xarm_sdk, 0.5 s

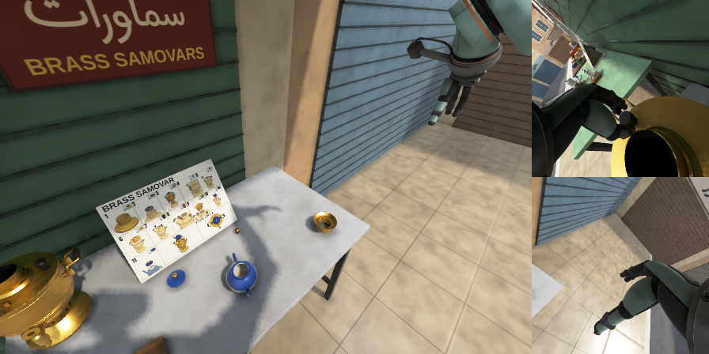R 521 -439 577, 0 0 -100, 50 -87 1, 81, tips 13 -10 103, 18 89 104, 3 90 105. L 406 636 246, 1 0 -100, 45 -89 0, 27, tips 12 -20 104, 21 -60 105, 6 -59 105. Base. Camera 112 -8 744, 80 -9 -60, -10 -99 1
right.set_servo_cartesian([520.7, -438.9, 576.7, 179.7, 0.0, 30.0])
right.set_gripper_position(850)
right.move_thumb(12.6, -10.4, 103.3)
right.move_index(17.8, 89.0, 104.3)
right.move_middle(3.4, 89.6, 105.3)
left.set_servo_cartesian([405.8, 636.3, 246.2, -180.0, -0.5, 26.7])
left.set_gripper_position(289)
left.move_thumb(12.2, -19.5, 104.4)
left.move_index(20.6, -59.7, 105.4)
left.move_middle(5.7, -59.5, 105.0)
base.move(0.0, 0.0, 0.0)

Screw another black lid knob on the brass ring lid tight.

right.set_servo_cartesian([519.8, -438.9, 577.1, 179.7, 0.0, 30.0])
right.move_thumb(12.6, -10.3, 103.3)
left.set_servo_cartesian([405.0, 635.3, 245.4, -180.0, -0.1, 26.6])
left.set_gripper_position(180)
left.move_thumb(12.8, -24.5, 104.5)
left.move_index(19.6, -54.7, 105.4)
left.move_middle(5.7, -54.5, 105.0)
